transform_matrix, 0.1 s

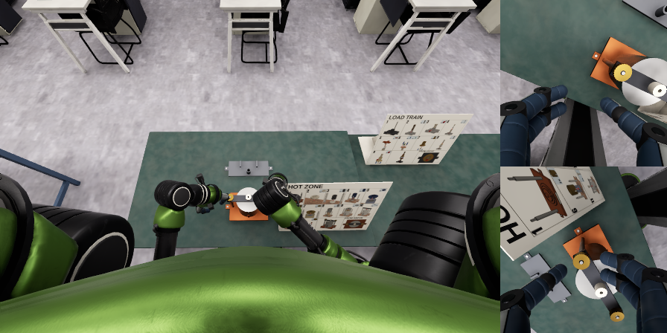R 288 -85 248, 0 0 -100, -91 42 0, 39, tips 0 -29 145, 12 28 146, -12 27 147. L 253 136 256, -1 0 -100, 35 -94 -1, 39, tips 0 29 145, 12 -27 147, -12 -28 147. Base. Head 0 66. Camera 91 1 968, 41 0 -91, 0 -100 0
right matrix: -0.416 -0.909 0.001 0.288 -0.909 0.416 -0.001 -0.085 0.001 -0.001 -1.000 0.248; gripper: 0.039; thumb: 0.000 -0.029 0.145; index: 0.012 0.028 0.146; middle: -0.012 0.027 0.147
left matrix: 0.938 0.347 -0.006 0.253 0.347 -0.938 0.004 0.136 -0.004 -0.006 -1.000 0.256; gripper: 0.039; thumb: 0.000 0.029 0.145; index: 0.012 -0.027 0.147; middle: -0.012 -0.028 0.147
base: 0.000 0.000 0.000
head: -0.002 1.149

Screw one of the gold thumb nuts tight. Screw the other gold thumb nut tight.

right matrix: -0.406 -0.914 -0.001 0.260 -0.914 0.406 -0.002 -0.113 0.002 0.000 -1.000 0.257
left matrix: 0.938 0.347 -0.005 0.252 0.347 -0.938 0.005 0.135 -0.003 -0.007 -1.000 0.256; index: 0.012 -0.028 0.147; middle: -0.012 -0.028 0.146
